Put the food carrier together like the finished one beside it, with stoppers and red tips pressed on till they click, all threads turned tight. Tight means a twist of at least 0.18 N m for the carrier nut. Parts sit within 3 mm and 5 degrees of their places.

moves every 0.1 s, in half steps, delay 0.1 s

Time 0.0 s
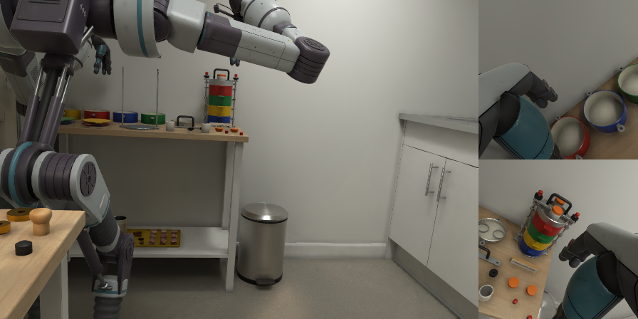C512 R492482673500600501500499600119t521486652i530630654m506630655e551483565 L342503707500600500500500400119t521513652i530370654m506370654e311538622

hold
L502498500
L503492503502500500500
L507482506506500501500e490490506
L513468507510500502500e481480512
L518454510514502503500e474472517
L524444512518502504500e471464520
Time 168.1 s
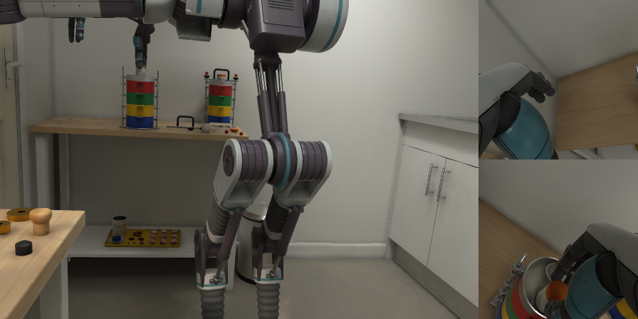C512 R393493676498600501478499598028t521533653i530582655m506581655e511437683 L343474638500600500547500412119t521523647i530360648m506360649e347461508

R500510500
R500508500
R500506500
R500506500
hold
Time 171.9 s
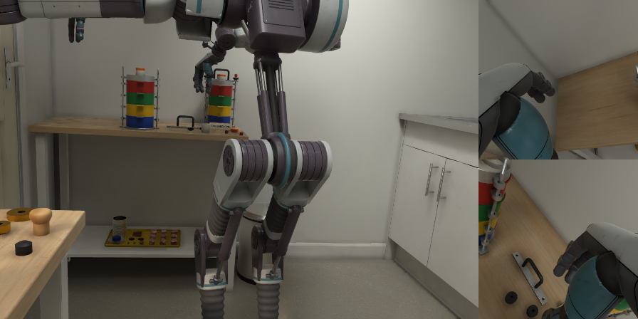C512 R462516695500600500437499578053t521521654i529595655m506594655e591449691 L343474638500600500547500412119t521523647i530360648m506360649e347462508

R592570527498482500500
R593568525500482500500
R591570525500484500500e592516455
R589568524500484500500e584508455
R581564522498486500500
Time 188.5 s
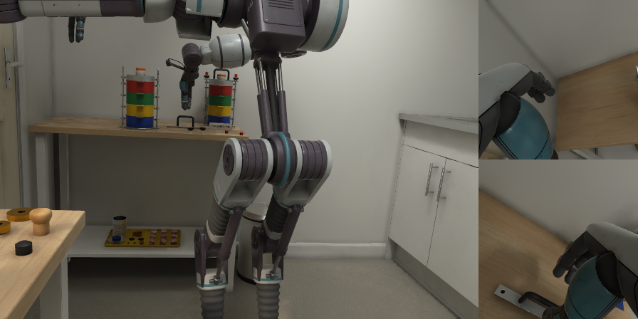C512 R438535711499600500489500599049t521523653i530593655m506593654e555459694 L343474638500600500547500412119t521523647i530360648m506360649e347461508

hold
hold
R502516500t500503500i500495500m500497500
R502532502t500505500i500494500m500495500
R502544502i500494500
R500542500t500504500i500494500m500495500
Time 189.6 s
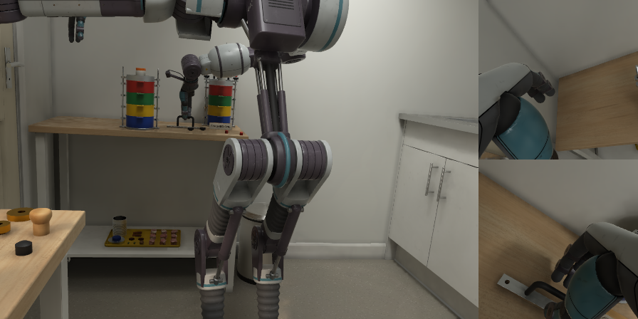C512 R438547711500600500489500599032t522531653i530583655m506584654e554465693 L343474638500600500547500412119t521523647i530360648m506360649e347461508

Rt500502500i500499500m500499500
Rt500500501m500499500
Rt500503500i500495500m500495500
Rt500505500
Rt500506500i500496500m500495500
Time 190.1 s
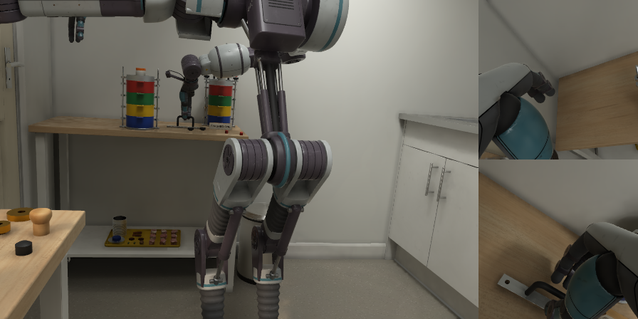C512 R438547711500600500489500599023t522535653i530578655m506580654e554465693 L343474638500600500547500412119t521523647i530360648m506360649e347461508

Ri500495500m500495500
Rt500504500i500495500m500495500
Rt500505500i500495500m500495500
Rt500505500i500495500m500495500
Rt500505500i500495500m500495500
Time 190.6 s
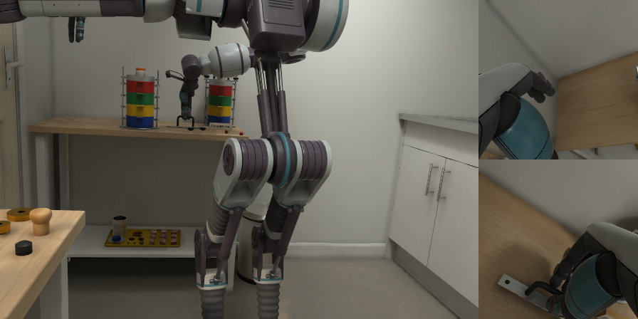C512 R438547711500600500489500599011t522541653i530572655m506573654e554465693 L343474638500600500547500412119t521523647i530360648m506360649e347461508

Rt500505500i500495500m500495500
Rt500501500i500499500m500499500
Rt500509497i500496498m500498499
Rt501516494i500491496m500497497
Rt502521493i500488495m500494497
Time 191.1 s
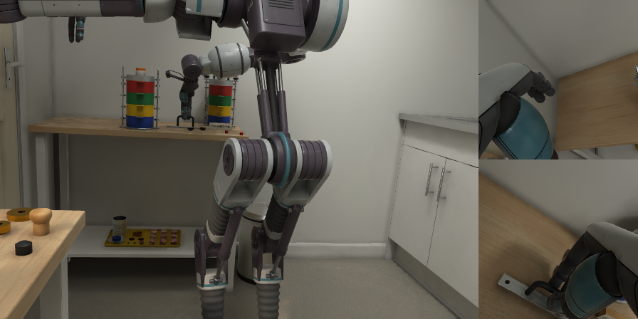C512 R438547711500600500489500599006t522544654i530570655m506570655e554465693 L343474638500600500547500412119t521523647i530360648m506360649e347461508

Rt502519493
Ri499488495
hold
hold
hold
R500494500
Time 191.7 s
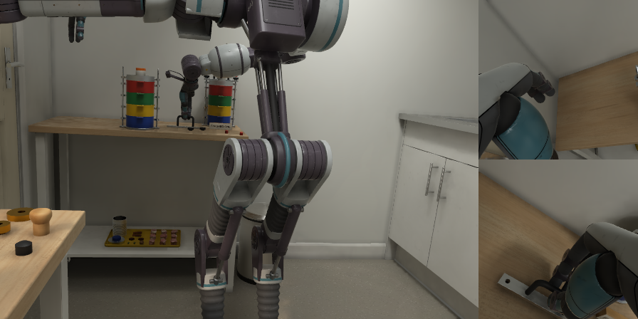C512 R438547711500600500489500599004t522545653i530569654m505570654e554465693 L343474638500600500547500412119t521523647i530360648m506360649e347461508

R500486500
R500464500
R498442498
R491414494
R482396490500498500500
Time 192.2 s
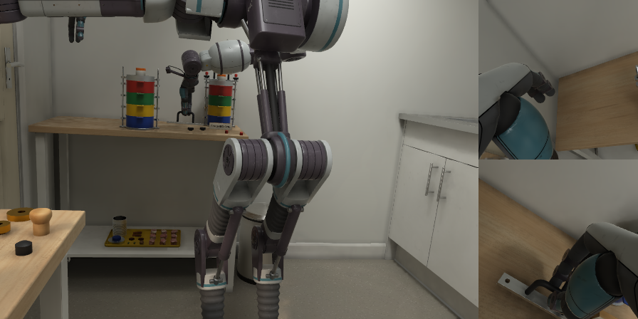C512 R438540711499600500489500599004t522545653i530569654m505570654e554461694 L343474638500600500547500412119t521523647i530360648m506360649e347461508

R474386486
R474386486
R474386486498498500500
R474386486
R474388486
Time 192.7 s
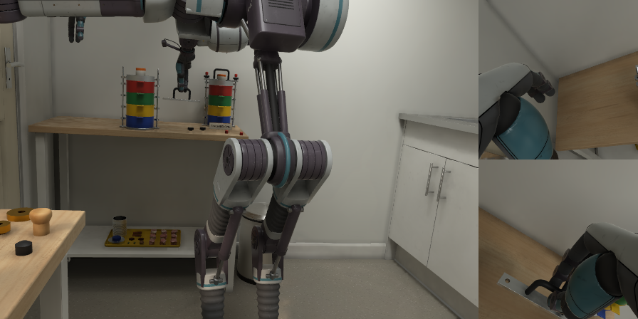C512 R432509708499600500488500599004t522545653i530569654m505570654e550443694 L343474638500600500547500412119t521523647i530360648m506360649e347461508

R473388484500498500500
R466390480
R454398475500498500500
R436414465500496500500
R421436458500494498500t501518494m501493497
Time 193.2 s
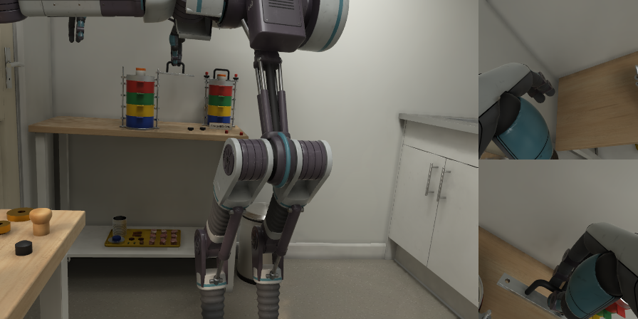C512 R423482702499600500486500599004t522545653i530569654m505570654e540429691 L343474638500600500547500412119t521523647i530360648m506360649e347461508

R407460448500494498500
R402478445500494500500
R400490443500494500500
R407498448502494502500
R435516463502494502500
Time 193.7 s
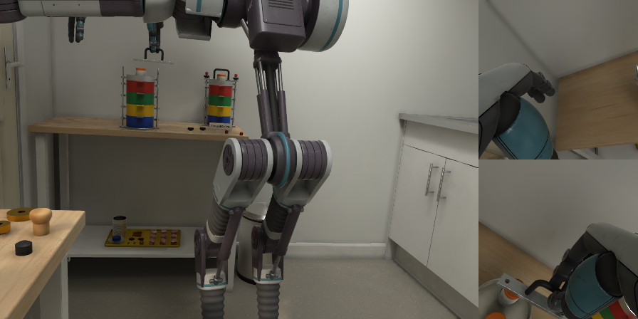C512 R401474690500600499481501598004t522545653i530569654m506570654e520425685 L343474638500600499547500412119t521523647i530360648m506360649e347461508

R466530480
R489526495
hold
hold
hold
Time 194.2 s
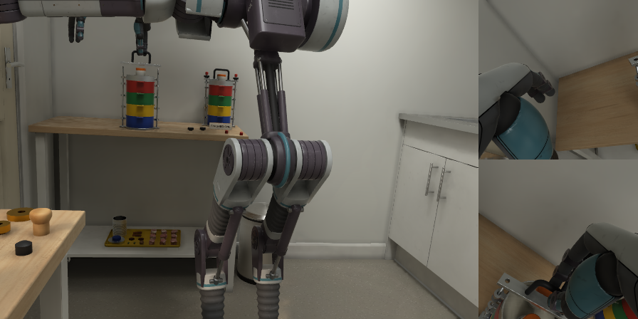C512 R391479685499600500479500598004t522545653i530569654m506570654e511427682 L343474638500600500547500412119t521523647i530360648m506360649e347461508

R500500498
hold
hold
hold
hold
R500500498
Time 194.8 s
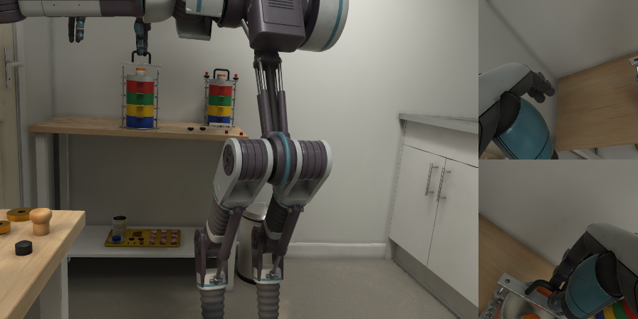C512 R391479685499600500479500598004t522545653i530569654m506570654e511427682 L343474638500600500547500412119t521523647i530360648m506360649e347461508

hold
hold
R500502500502500498500
R498504498504500499500
R499506496506500499500
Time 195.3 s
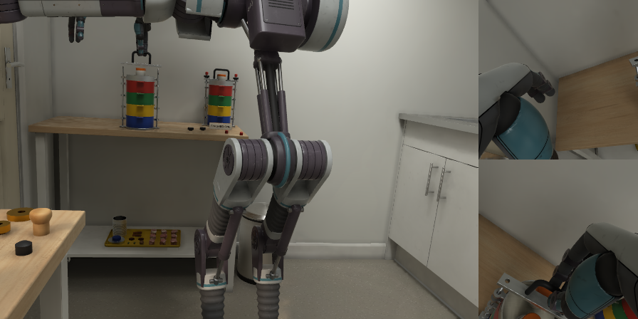C512 R391479685500600501479499598004t522545653i530569654m506570654e511427682 L343474638500600500547500412119t521523647i530360648m506360649e347461508

R499506496506500499500
hold
hold
hold
R500500500
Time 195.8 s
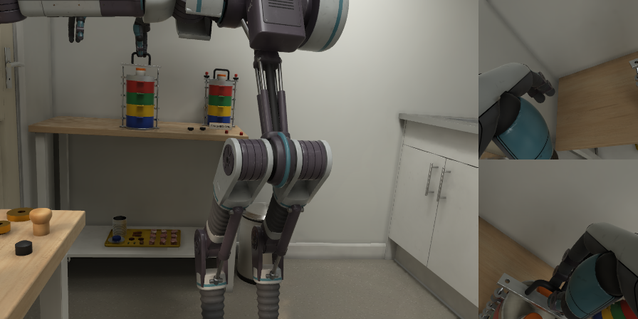C512 R391480684500600504479496598004t522545653i530569654m506570654e510427681 L343474638500600500547500412119t521523647i530360648m506360649e347461508

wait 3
R500500500
R500502500
R500506500
R500510500
R500512500
R500510500
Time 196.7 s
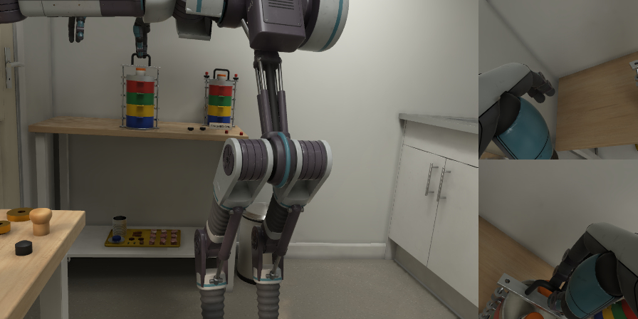C512 R391482684500600504479496598004t522545653i530569654m506570654e510428681 L343474638500600500547500412119t521523647i530360648m506360649e347461508

R500506500
hold
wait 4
R500498500
Rt502518494m500493496
hold
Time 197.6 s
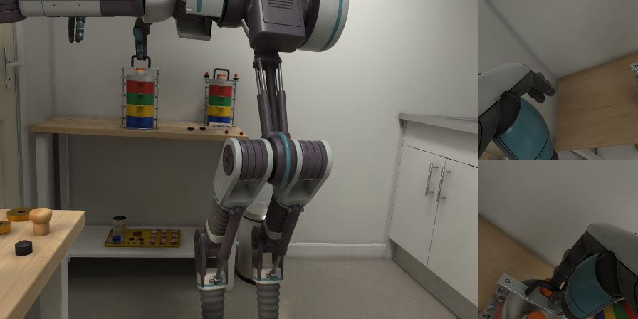C512 R391483684500600504479496598004t522545653i530569654m506570654e510428681 L343474638500600500547500412119t521523647i530360648m506360649e347461508

R500498500
hold
R502502500
R502518500502498502500
R500534500
R500534500500498502500
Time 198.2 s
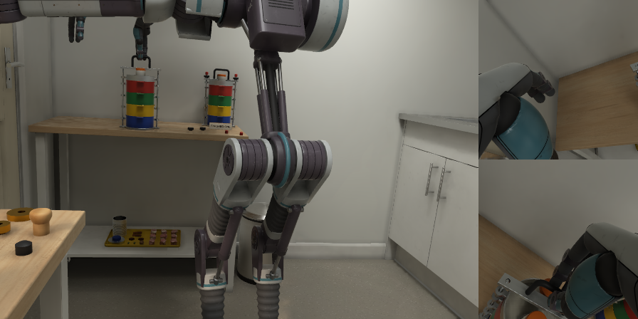C512 R391485684499600505478495597004t522545653i530569654m506569654e511430682 L343474638500600500547500412119t521523647i530360648m506360649e347461508

R500524502
hold
hold
R500498498
hold
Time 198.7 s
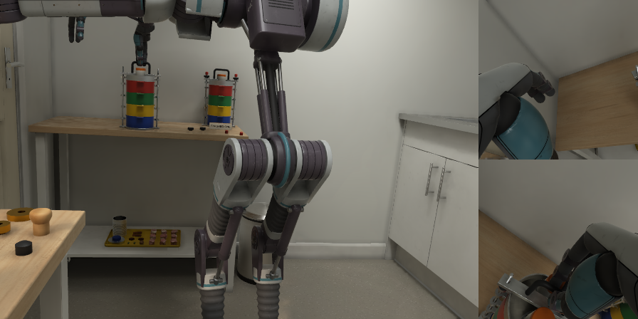C512 R391490685498600504477496597004t522545653i530569654m506569654e511432682 L343474638500600500547500412119t521523647i530360648m506360649e347461508

R500502500t501513496i500491497m501495498
Rt500505499i500497499m500498499
R500500500t500499500i500501500m500501500
hold
Ri500501500m500501500
Rt500499500i500501500m500501500
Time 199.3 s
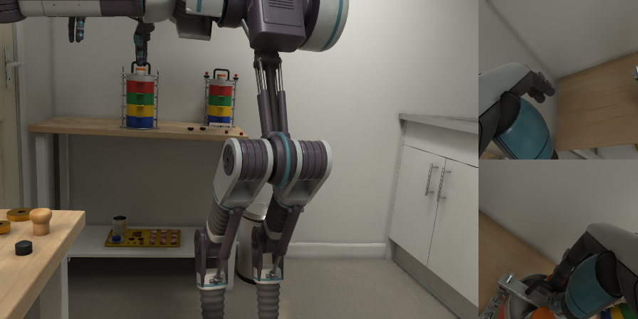C512 R391490685498600504477496597008t522543653i530571655m506571654e511432682 L343474638500600500547500412119t521523647i530360648m506360649e347461508

Rt500497500i500503500m500503500
Rt500493500i500507500m500507500
Rt500491500i500510500m500510500
Rt500493500
Rt500497500
hold
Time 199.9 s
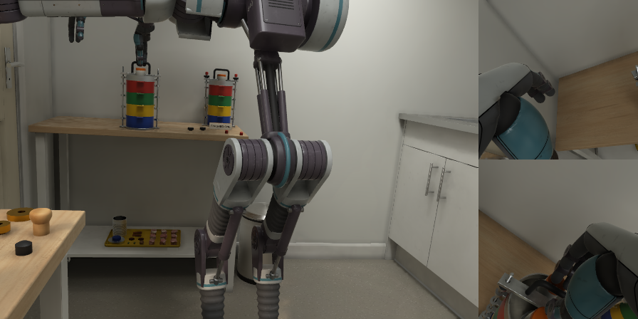C512 R391490685498600504477496597027t521534653i530582654m506582654e511432682 L343474638500600500547500412119t521523647i530360648m506360649e347461508

R500496500
R500478500e500496500
R500456500
R500436500
R498430500
R500454498
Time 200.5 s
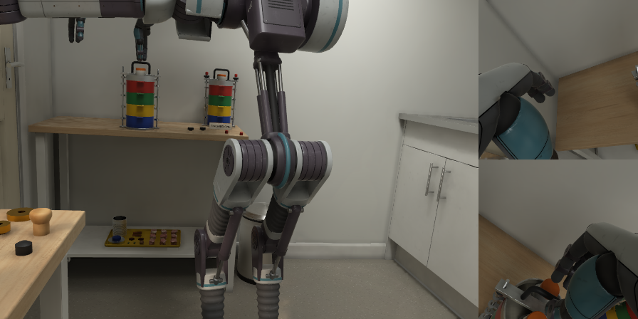C512 R391480685498600504477495597027t521534653i530582654m506582654e511426682 L343474638500600500547500412119t521523647i530360648m506360649e347461508

R500484498
hold
hold
hold
hold
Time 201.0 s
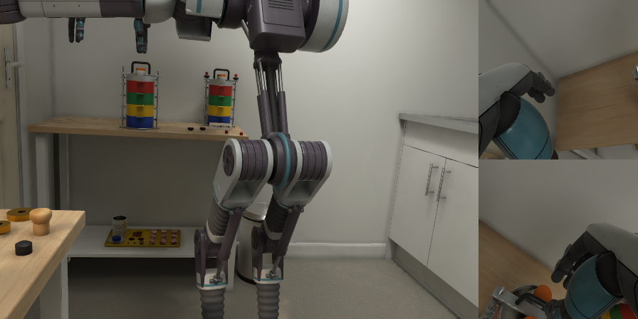C512 R391476685499600504477496597027t521534653i530582654m506582654e511425682 L343474638500600500547500412119t521523647i530360648m506360649e347461508

Rt500498501i500503501m500501501
Rt500489502i501514503m500508502
Rt500472502i502529503m501524503
Rt500461499i503540499m503537501
Rt500463496i503530497m503538498
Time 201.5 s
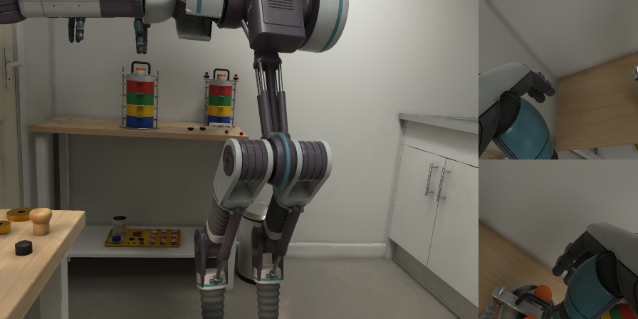C512 R391476685499600504477495597078t521509656i532611658m506604657e511425682 L343474638500600500547500412119t521523647i530360648m506360649e347461508

Rt500477496i502519496m503526497
Rm501513498
hold
hold
hold
hold
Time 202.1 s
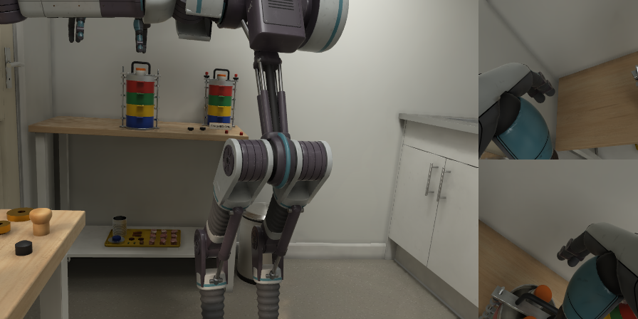C512 R391476684499600504477495597119t521486652i534629654m509630655e511425682 L343474638500600500547500412119t521523647i530360648m506360649e347461508

R516518504500498500500t500509502i500496501m500497500
R532538505t500512502i500493501m500493500
R553560510498496500500t500514501i500490500m500490500
R565572513498494500500t500512500i500490500m500489500
R571582514498494500500t500510500i500490500m500489500
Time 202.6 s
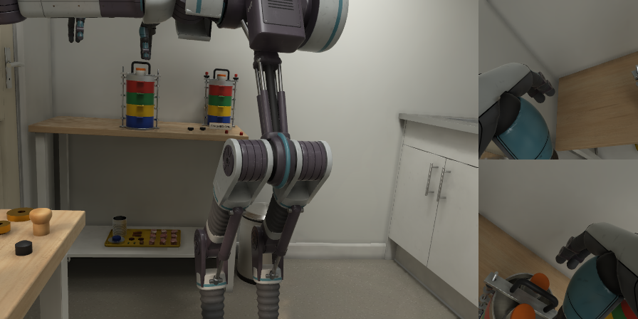C512 R401487686499600504474496597097t521501653i533618655m509620655e521431686 L343474638500600500547500412119t521523647i530360648m506360649e347462508

R569582512498494500500t500509500i500490500m500489500
R569584512498494500500t500510500i500490500m500489500
R569582512498494500500t500511500i500489500m500489500
R571582512t500510500i500489500m500489500
R571582512498496498500t500509500i500489500m500489500
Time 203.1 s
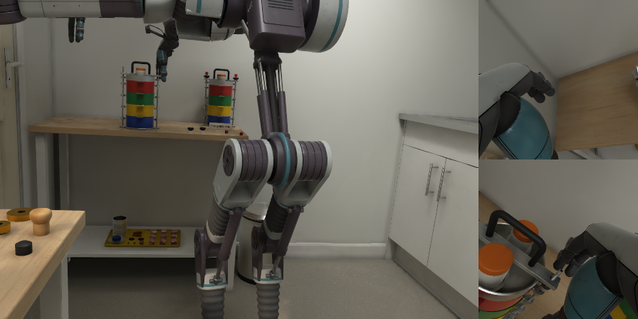C512 R419508689498600503470497595066t521516654i533602655m509603655e539441693 L343474638500600500547500412119t521523647i530360648m506360649e347462508

R571582512500494500500t500508500i500489500m500489500e571548512
R571582512500494500500t500508500i500489500m500489500
R569582512498494500500t500508500i500495500m500495500
R569582512498494500500t500502500i500496500m500495500
R569582512498494500500t500503500m500497500
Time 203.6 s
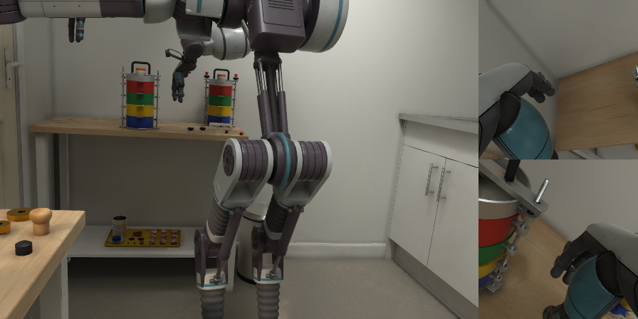C512 R437530692498600502464497593042t521527654i533589655m509590655e557453695 L343474638500600500547500412119t521523647i530360648m506360649e347462508

R565578511498494500500t500503499i500496499m500497499
R548566507t500501500i500499500m500499500
R528550504t500501500
R510528500
hold
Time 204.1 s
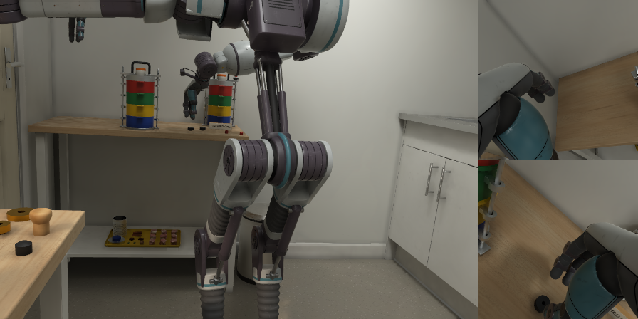C512 R448545693498600501462498592038t521529653i533587655m509588655e568461694 L343474638500600500547500412119t521523647i530360648m506360649e347461508

R500498502
hold
hold
R500500500
R500510500
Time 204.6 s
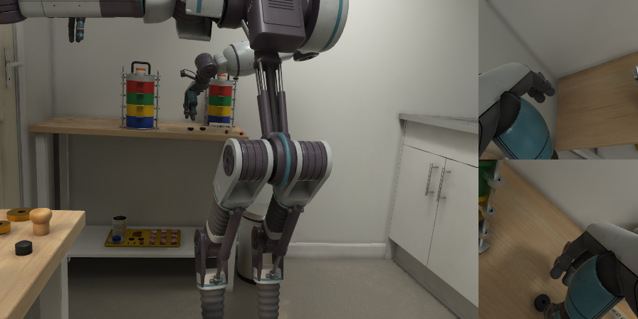C512 R448545693498600501462498592038t521529653i533587655m509588655e568460694 L343474638500600500547500412119t521523647i530360648m506360649e347461508

R500524500
R500538500
R500546500
R500546498
R500540498
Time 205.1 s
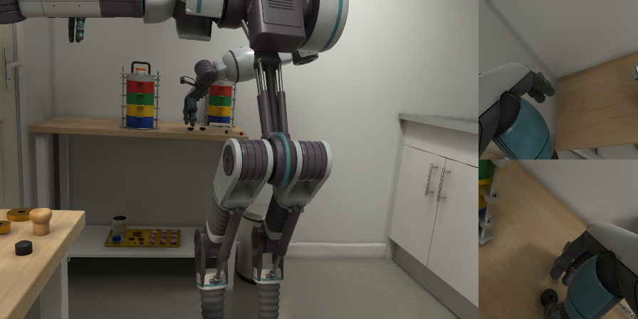C512 R448554693499600501462498592038t521529653i533587655m509588655e567466693 L343474638500600500547500412119t521523647i530360648m506360649e347461508

R500528500
R500514500
hold
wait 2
Rt500504500i500496500m500496500
Rt500505500i500494500m500495500
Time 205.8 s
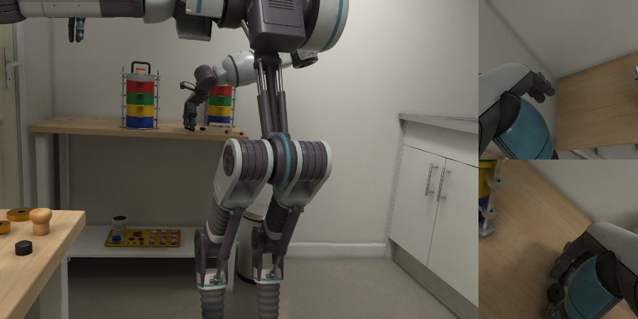C512 R448557693498600501462499592038t521529653i533587655m509588655e567468693 L343474638500600500547500412119t521523647i530360648m506360649e347461508

Ri500494500m500495500
Rt500506500i500494500m500495500
Rt501506500i500494500m500495500
Rt501507500i500494500m500495500
Rt501508500i500494500m500495500
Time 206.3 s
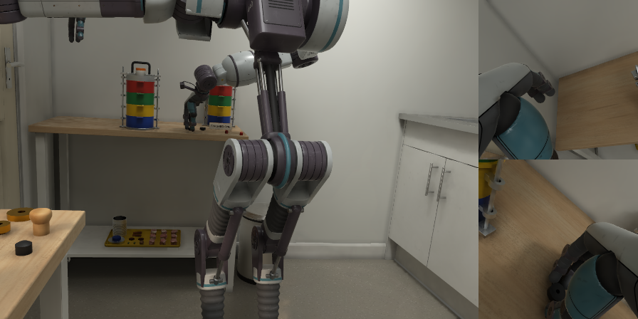C512 R448557693498600501462499592026t521532654i533578655m509580655e567468693 L343474638500600500547500412119t521523647i530360648m506360649e347461508

Rt500508499i500494500m500495500
Rt500504499i500496500m500495500
Rt500507498i500497499m500499499
Rt501513497i499496498m500497498
Rt502519495i499494497m500495497
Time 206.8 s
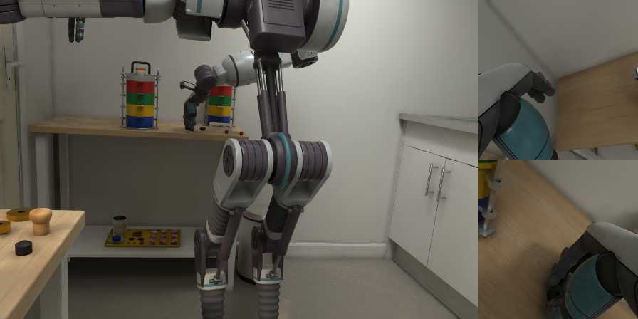C512 R447557693498600501462499592020t521534654i534573655m509575655e567468693 L343474638500600500547500412119t521523647i530360648m506360649e347461508

Rt502520495i499493497m500494497
Rt502518495
hold
hold
R500500500t502517496
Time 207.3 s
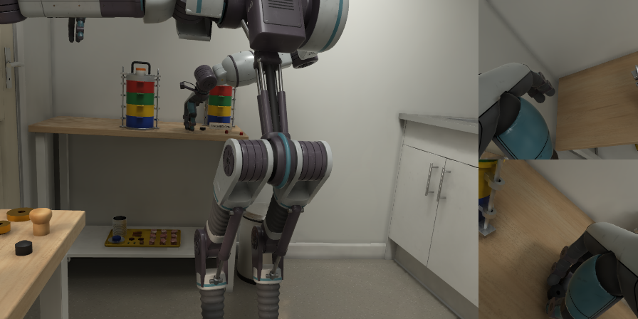C512 R448557693498600501462499592017t521537653i534573654m509576654e567468693 L343474638500600500547500412119t521523647i530360648m506360649e347461508

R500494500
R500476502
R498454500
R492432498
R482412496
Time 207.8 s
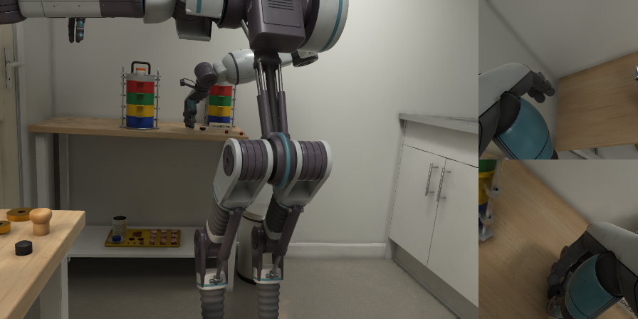C512 R447552693498600501462498592017t521537654i534573654m509577654e567465693 L343474638500600500547500412119t521523647i530360648m506360649e347461508

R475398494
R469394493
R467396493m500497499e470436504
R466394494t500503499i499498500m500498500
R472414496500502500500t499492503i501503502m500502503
